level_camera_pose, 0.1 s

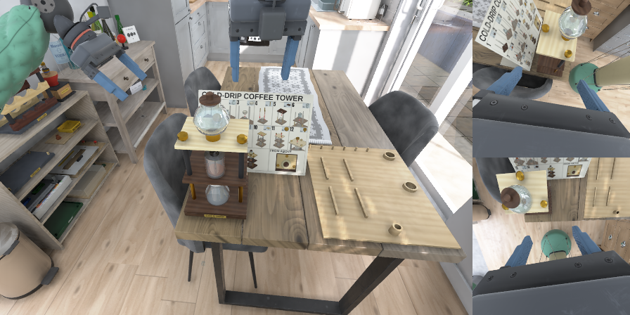R 44 161 416, -2 98 18, 100 0 9, 80. L -263 250 566, 64 76 -5, -8 0 -100, 110. Base. Camera 647, 0 66 75, 100 0 0
R511540354498598518600500509080 L434562392564576495492500400110 B500500500

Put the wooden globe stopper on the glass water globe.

done
